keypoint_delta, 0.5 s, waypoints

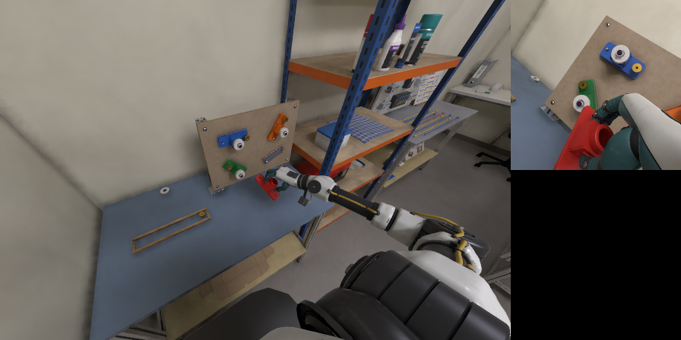R 70 552 515, -49 81 31, -65 -58 49, 40, tips 15 19 124, 23 74 125, 6 74 125, -10 42 56, -22 41 51. Base. Head -30 42. Camera 1544, 0 67 74, 100 0 0

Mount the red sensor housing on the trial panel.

R566525534436446547507452552t503533490i499483496m499482494r500500500l501499501 B500500500
